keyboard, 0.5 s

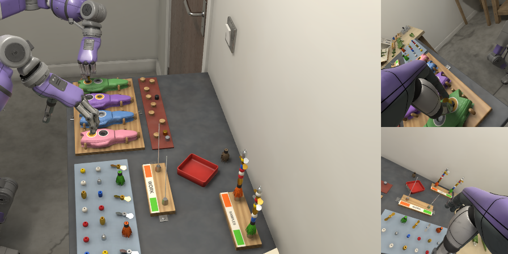R -245 786 929, 0 100 0, 100 0 -7, 96, tips 15 -12 123, 21 106 124, 4 106 125, -13 107 122. L -305 1019 1451, 1 100 0, 7 0 100, 3, tips 15 -34 124, 17 -58 126, 6 -45 64, -10 -42 56. Base. Camera 1088, 4 65 76, 100 -6 0

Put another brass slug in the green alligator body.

L> a1 f9 s1 x3
